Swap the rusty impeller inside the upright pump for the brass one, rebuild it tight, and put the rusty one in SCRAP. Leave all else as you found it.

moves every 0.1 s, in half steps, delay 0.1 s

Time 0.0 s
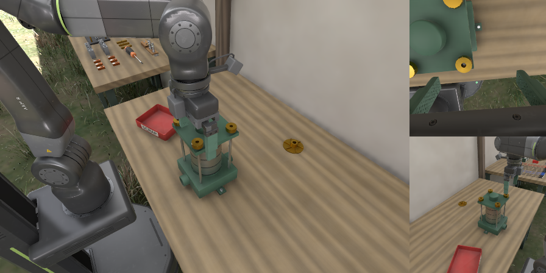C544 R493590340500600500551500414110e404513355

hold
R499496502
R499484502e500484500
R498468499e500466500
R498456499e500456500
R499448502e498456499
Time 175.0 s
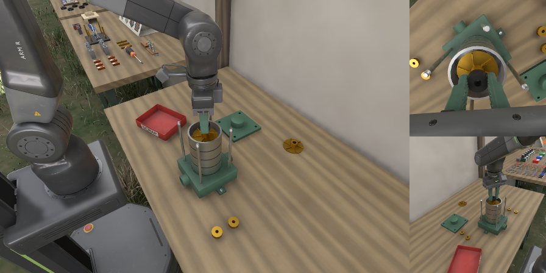C544 R497602364500600500499500600027e423488362

R498494499
R501486498500504500500
R508468488500522500500
R516454472500542500500
R528462454500554500500
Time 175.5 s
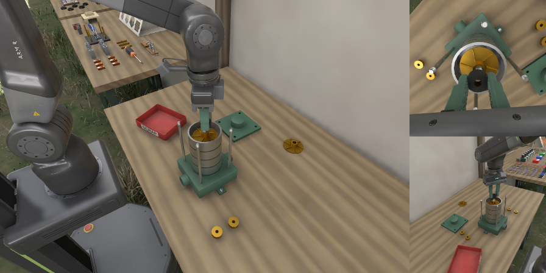C544 R499597362500600500510500600027e422488361

R540478439498560499500
R551496427498566499500
R554506420500572500500
R554516415500576500500
R554526415498578499500
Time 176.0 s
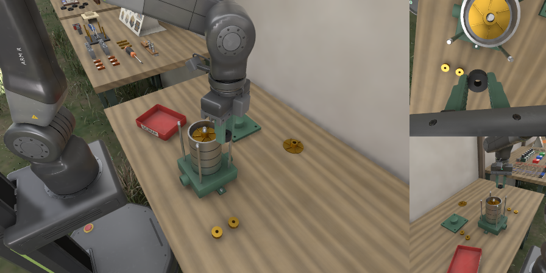C544 R513595341500600501571500570027e433491356

R553540422498578499500
R549552426498578499500
R542566434498580499500
R537576445498580499500
R529586456500578500500
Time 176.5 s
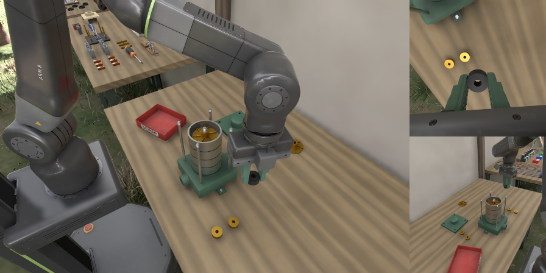C544 R526611322499600500600501504027e453501348

R523594464500578500500
R515600474498580499500
R511600483498578499500
R505598491499576497500
R501594494499572497500
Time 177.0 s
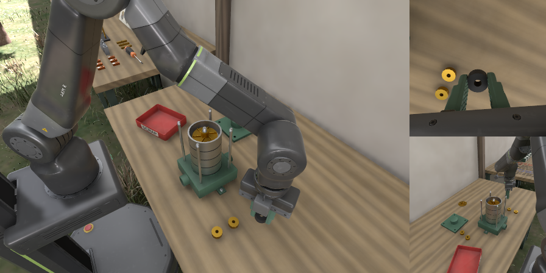C544 R530638315500600500577500436027e470514342

R499574497500558500500
R497552501500540500500
R497528501500522500500
R497514501500508500521
hold
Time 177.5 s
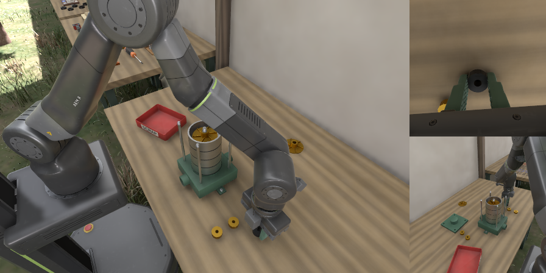C544 R531651315500600500552500414027e477521341

hold
R497504501500498500500
hold
R497498501
hold
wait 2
